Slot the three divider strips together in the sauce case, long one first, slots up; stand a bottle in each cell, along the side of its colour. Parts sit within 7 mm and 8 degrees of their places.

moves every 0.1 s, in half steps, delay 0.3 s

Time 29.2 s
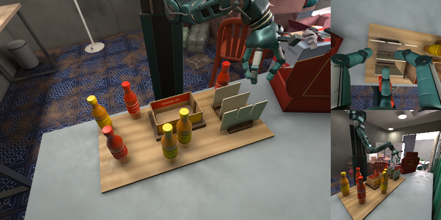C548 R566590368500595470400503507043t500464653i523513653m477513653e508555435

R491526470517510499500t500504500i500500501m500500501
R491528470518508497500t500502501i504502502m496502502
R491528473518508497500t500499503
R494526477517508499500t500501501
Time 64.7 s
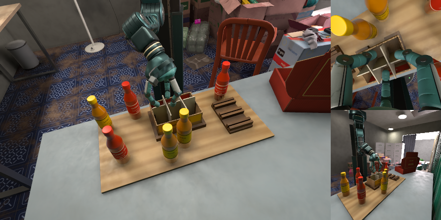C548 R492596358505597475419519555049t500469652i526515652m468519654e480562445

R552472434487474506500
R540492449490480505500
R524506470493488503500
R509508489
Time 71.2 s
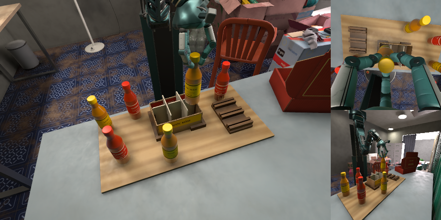C548 R515569366508596473401512511020t500482651i515509652m484509651e486558434

R499542502i471484479m529486481
R499550502i471484479m529486481
R499554502i471484479m529486481
R499556502i471484479m529486481
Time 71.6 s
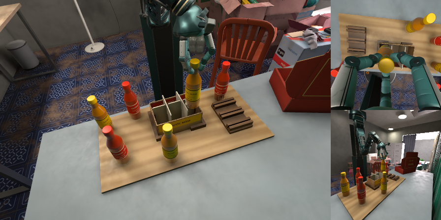C548 R515574365509596472401512511020t500482651i515509652m484509652e486560436

R501556503i471484479m529486481
R502552501i471484479m529486481
R500550500t500516492i477488486m522489487
R500538500t500506497i492495496m508496496
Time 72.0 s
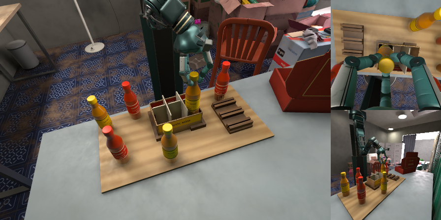C548 R515586366509596472401512511020t500482651i515509652m484509652e485562443

R499524502t500499500i501500500m499500500
Rt500499500
R498502503t500498500i501501500m499501500
Rt500498500i501501500m498501500
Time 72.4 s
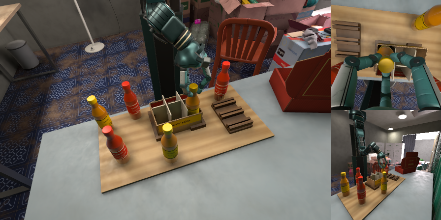C548 R515597365509596472401512511020t500482651i516509652m483510652e485563446

Rt500494500i506503500m495503500
Rt500492500i507504500m494503500
Rt500494501
R502494501i503502500
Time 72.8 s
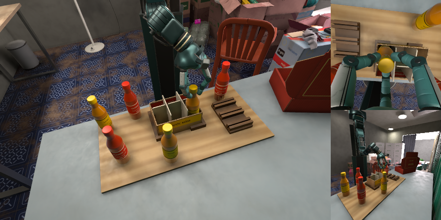C548 R515598366509595472401512511025t500479652i518510652m482511652e485563447

R502474501
R502454501t500498500i502501500m497502500
R503446502500496500500i502501500
R510450511501492498500t500498500i502501500
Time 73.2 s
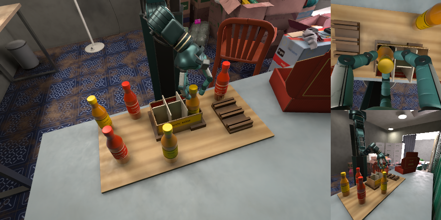C548 R515598366509596472401512511039t500472652i524514652m476514652e485563447

R531458529501488498500
R551468550499484497500
R567480567499478497500
R574488574499476497500
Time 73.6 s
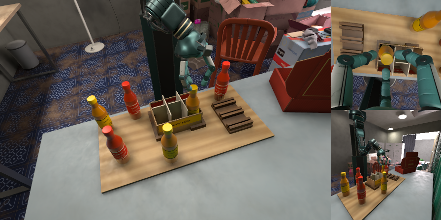C548 R516588367510595472401513508044t500470652i526515652m474515652e485562444

R577496576498476496500
R576500575498476496500
R574504574500476496500
R567510567500478496500
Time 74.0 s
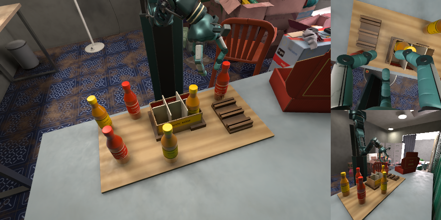C548 R530583380516595473401514493044t500470652i526515652m473515652e487563449

R548516547499482497500
R529518528499488497500
R512510510
hold
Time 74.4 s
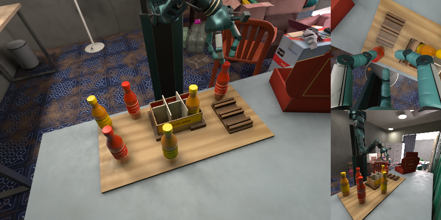C548 R547584397523594475405516475044t500470652i526515652m473515652e487564457

R498500499
hold
R500506500
R500526500
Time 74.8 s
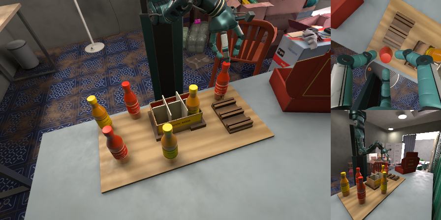C548 R550586399525594476406517471044t500470652i526515652m473515652e487564458

R500544500t500504500i497498500m503498500
R500554500t500505500i496498500m504498500
R500552500t500505500i496498500
R500538500t500505500i496498500m504498500
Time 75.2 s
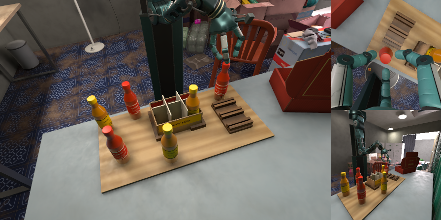C548 R550588399525594476406517471044t500470652i526515652m473515652e487564458

R500520500t500505500i496498500m504498500
Rt500505500i496498500m504498500
Rt500505500i496497500m504498500
Rt500505500i496497500m504498500
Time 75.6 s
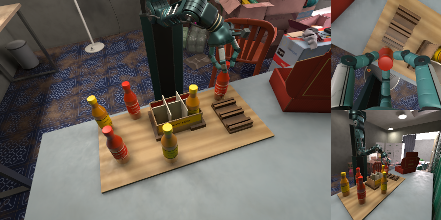C548 R550598399524594476406517471035t500476652i522513652m477513652e485565461

Rt500499500i496497500m504498500
Rt500499500i498499500m499500500
Rt500508496i491495495m508495496
Rt500518492i480489488m520489489
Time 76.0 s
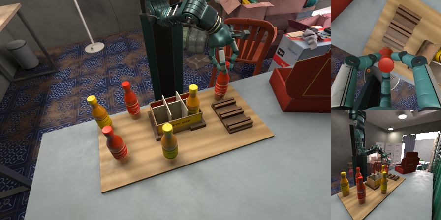C548 R550599399525594476406517471024t500481653i518510653m481511653e484565462

Rt500522489i475486483m525485484
R500500500t500517492i479488487m521488488
hold
R500496500
R500488500m520489488
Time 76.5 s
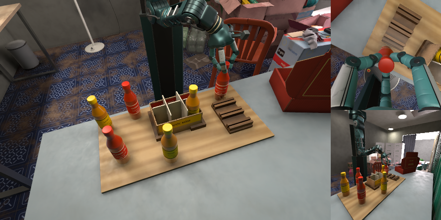C548 R550599399524594476406517471020t500483652i516509652m483510652e484565462

R500474500i479488487m521488488
R501456498t500519490i476486484m524487485
R498440499500502500500t500521488i473485481m527485482
R491430496502510501500t500523487i471484480m528484481
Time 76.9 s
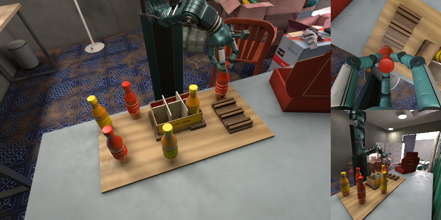C548 R550598399524594477406517471020t500483652i516509652m483510652e485565461

R481428493502518504500i472484480m528485481
R468432484502522504500m528485481
R451440476503524502500m528485481
R435448468503526502500
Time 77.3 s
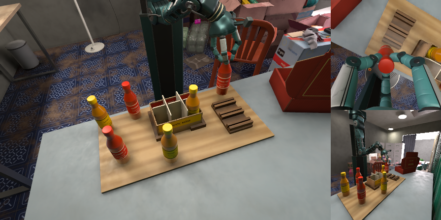C548 R548585399523594476404517476020t500483652i515509652m483510651e487564457

R424456463502528504500
R417464459504528505500m528485481
R417472459504528505500i471485480m528485481
R422478462502526504500i471485480m528485481
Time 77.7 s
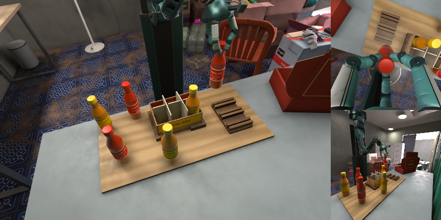C548 R539574394517595475402516492019t500483652i515509652m483510651e488564453

R431482467502522504500i471485480m528485480
R444484473502518504500i471485480m529485480
R457490477501514503500i471485480m529486480
R473498487501510503500i471485480m529486480
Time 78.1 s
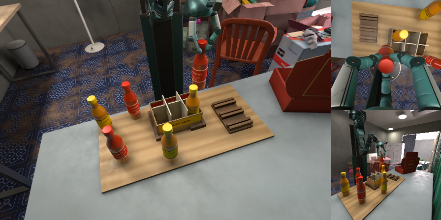C548 R519568384509596474402513515019t500483652i515509652m483510651e486562445

R485504493i471485480m529486480
R494504498i471485480m529486480
Ri471485480m529486480
Ri471485480m529486480
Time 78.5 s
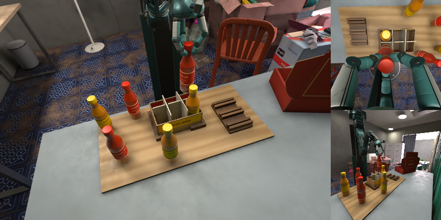C548 R511567380505597475403511523019t500483652i515509652m483510651e485562443

Ri471485480m529486480
R502500501i471485480m529486480
R504506500497500498500i471485480m529486480
R504514500493500496500i471485480m529486480
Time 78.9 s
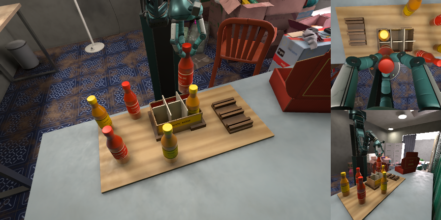C548 R510567380505597475403511524019t500483652i515509652m483510651e485562443

R503518499i471486480m529486480
R500524500i471486480m529487480
R500534500i471486480m529487480
R500546500i471486480m529487480
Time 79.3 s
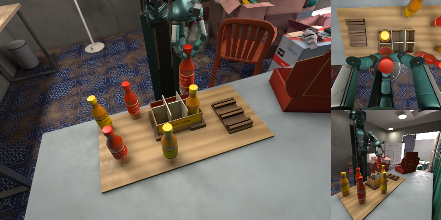C548 R511569380506596473404513523019t500483652i515509652m483510651e485563446

R500552500i471486480m529487480
R499556502i471486480m529487480
R499556502i471486480m529487480
R499556502i471486480m529487480
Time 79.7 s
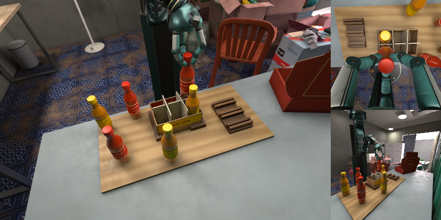C548 R511577379507596472404513523019t500483652i515509652m483510651e484564452

R501554503i471486480m529487480
R501548503t500515493i480490489m520491489
R499534502t500504499i495498498m505498498
R499520502t500499500i501500500m499500500
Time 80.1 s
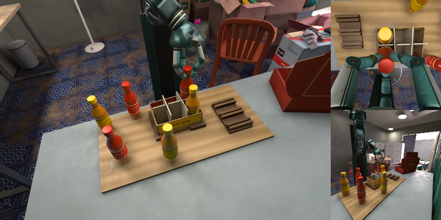C548 R511590379506596472404513523019t500483652i515509652m483510651e483564459

R500508500t500499500i501501500m499501500
Rt500498499i501501499m499501499
Rt500498499i501501499m498501499
Rt500492500i506503500m494504500
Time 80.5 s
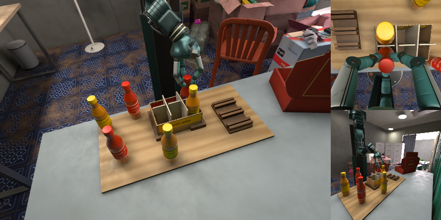C548 R511598380507596472404514523022t500482652i517510652m482510652e483565463

Rt500492501i507504501
Rm496502501
R499492502i503501500
R499474502
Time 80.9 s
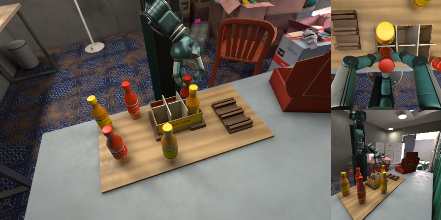C548 R511598380507596472404514523028t500479652i519511652m480512651e483565463

R498456499t500497500i502501500m498501500
R499448497
R495450485500502500500
R489460462498506499500
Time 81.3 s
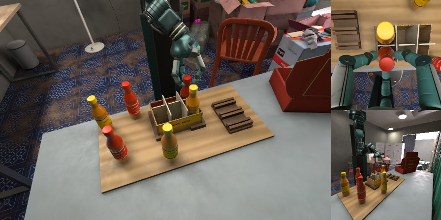C548 R511594380507596472404514523039t500472653i524514652m476514652e483565461

R481472438497508498500
R472480418496508500500
R468486406496508500500
R467492400496510500500
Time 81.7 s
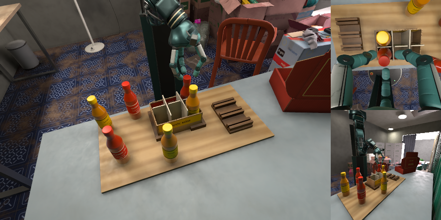C548 R510586376506595471404514525044t500470653i526515652m474515652e483564455

R467496400496510500500
R467500403494510498500
R469502404494508498500
R470506407494508498500
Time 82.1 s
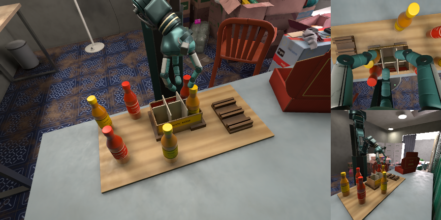C548 R504582357505595468406516531044t500470653i526515652m474515652e483561439

R472510418496508500500
R480516442496506500500
R488514466496504500500
R496508488
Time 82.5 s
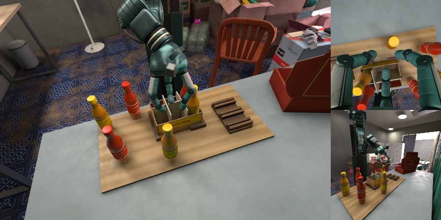C548 R497583336504593465409518536044t500470653i526515652m474515652e481554424

hold
hold
R500500500
R500502500
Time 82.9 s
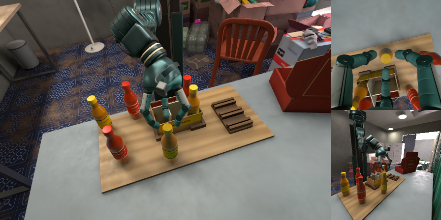C548 R493586327503593463410519539044t500470653i526515652m474515652e479551419

R498518499
R498540499t500502500i499499500m501500500
R500554500t500505500i496498500m504498500
R500556500t500505500
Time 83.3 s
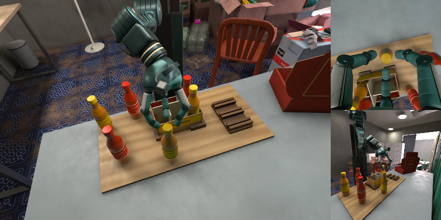C548 R494586327503593463410519539044t500470653i526515652m474515652e479551419

R500544500t500505500i496497500
R500526500t500505500i496497500m504498500
R500512500t500505500i496497500
Rt500505500i496497500m504498500
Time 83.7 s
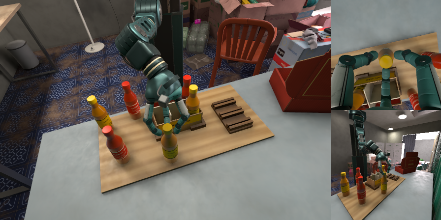C548 R493597327503593463410519539036t500474653i523513652m477513652e480552421

Rt500505500i496497500m504498500
Rt500505500i496497500m504498500
Rt500500499i495497500m499500500
Rt500504498i496498498m504498498
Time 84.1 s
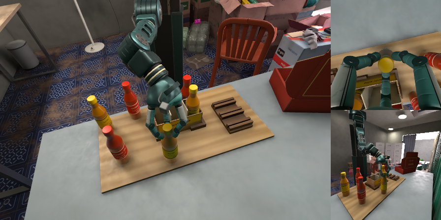C548 R493600327503593463410519539027t500479653i519511653m480512652e480552421

Rt500513494i485491491m516491492
Rt500520491i479488486m523487487
Rt500518491
hold
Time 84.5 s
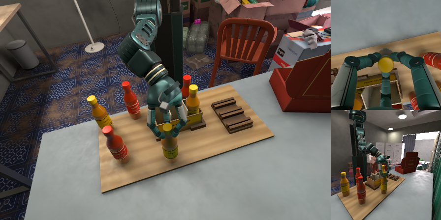C548 R493599327503593463410519539023t500482652i516509652m481511652e480552421

hold
hold
hold
R501500498
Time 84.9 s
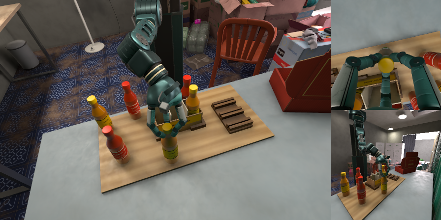C548 R493599327503593463410519539021t500483652i515509652m482510652e480552421

hold
hold
R500490500
R500478500
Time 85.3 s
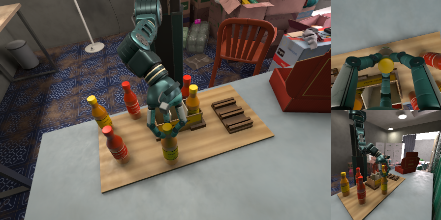C548 R493599326503593463410519539021t500483652i515509652m482510652e480552421

R503456502500502500500t500518491i478488486m522487487
R506438509502502501500t500520489i476486483m525485484
R516422522503504502500t500522488i473485481m527484482
R525418535503506502500t500523487i472484480m528483480
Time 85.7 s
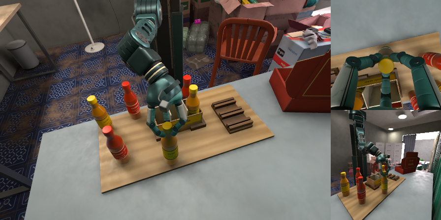C548 R494595326503593463410519540020t500483652i515509652m482510652e480552421

R530420546504506500500
R532426554506504502500
R527434562506504502500
R519446570506506502500
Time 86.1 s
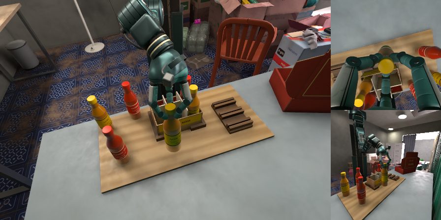C548 R498579333501594465411517543020t500483652i515509652m483510652e482553422

R508462576506506502500
R501474577506504502500
R494484568
R494492553503502502500
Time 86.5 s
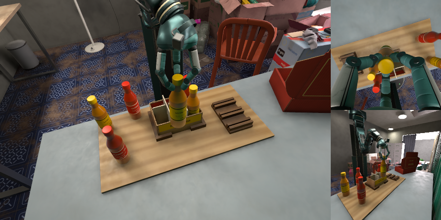C548 R502568348498595469413514547020t500483652i515509652m483510652e485555426

R496502536
R498508522502502501500
R498506511
hold
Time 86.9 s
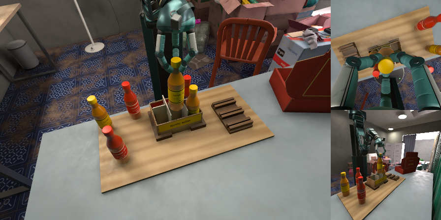C548 R501566359497596471414512549020t500483652i515509652m483510652e485558432

R500498500
hold
R500498500
R500506500500500496500
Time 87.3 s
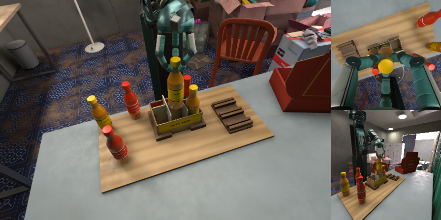C548 R501567361496596472414512550020t500483652i515509652m483510652e484559434

R501514503499500494500
R501520503
R501522503499500497500
R499530502
R499542502
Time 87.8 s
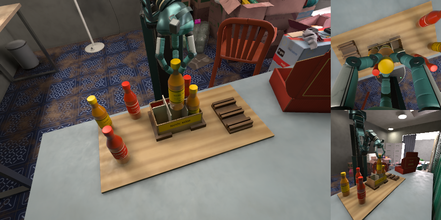C548 R501570361499596471414514549020t500483652i515509652m483510652e484560437

R499552502
R499556502
R499556502
R502556501
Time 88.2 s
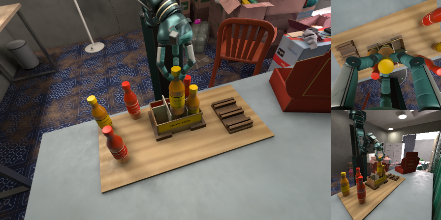C548 R501577361500596471414515550020t500483652i515509652m483510652e483561441

R502554501
R499552502t500517491i478488486m522487486
R500538500t500506497i492496496m508495496
R499522502t500499500i501500500m499500500
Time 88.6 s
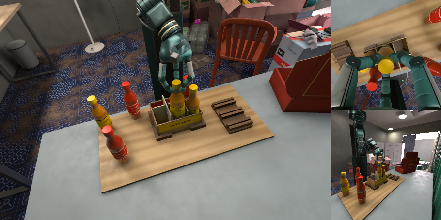C548 R501591361500596472414514550020t500483652i515509652m483510652e483563448

R500508500t500499500
Rt500498500i501501500m499501500
Rt500498500i501501500m498501500
R500502500t500494500i505503500m495503500
